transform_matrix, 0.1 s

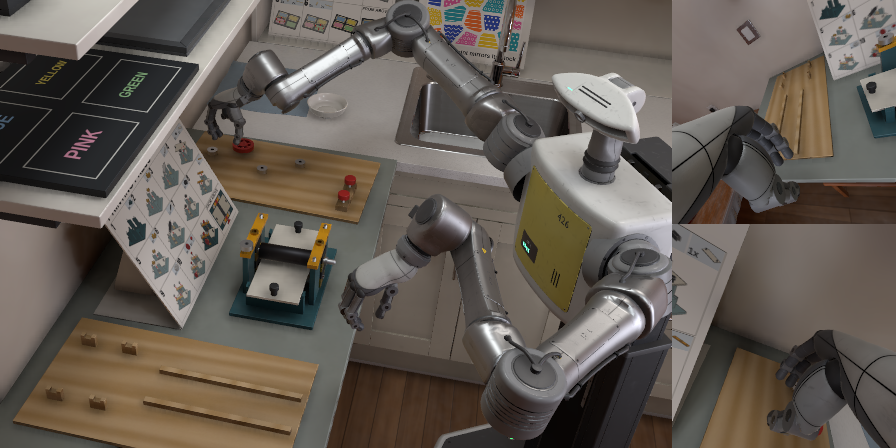R 626 -664 146, -1 0 -100, 64 -77 -1, 40, tips 14 22 134, 26 79 135, 7 78 136, -11 43 71. L 526 58 183, 0 -1 -100, -100 2 0, 30, tips 15 -28 134, 25 -74 135, 7 -73 135, -11 -74 131. Base. Camera 1001 1096 1235, -29 -75 -60, -95 32 6
right matrix: 0.765 0.643 -0.014 0.626 0.643 -0.765 0.005 -0.664 -0.007 -0.012 -1.000 0.146; gripper: 0.040; thumb: 0.014 0.022 0.134; index: 0.026 0.079 0.135; middle: 0.007 0.078 0.136; ring: -0.011 0.043 0.071
left matrix: -0.025 -1.000 0.001 0.526 -1.000 0.025 -0.007 0.058 0.007 -0.001 -1.000 0.183; gripper: 0.030; thumb: 0.015 -0.028 0.134; index: 0.025 -0.074 0.135; middle: 0.007 -0.073 0.135; ring: -0.011 -0.074 0.131
base: 0.000 0.000 0.000

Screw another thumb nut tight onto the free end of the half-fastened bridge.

right matrix: 0.706 0.708 -0.004 0.627 0.708 -0.707 -0.001 -0.723 -0.004 -0.002 -1.000 0.132; index: 0.025 0.079 0.135
left matrix: -0.025 -1.000 0.000 0.526 -1.000 0.025 -0.007 0.057 0.007 0.000 -1.000 0.183; gripper: 0.029
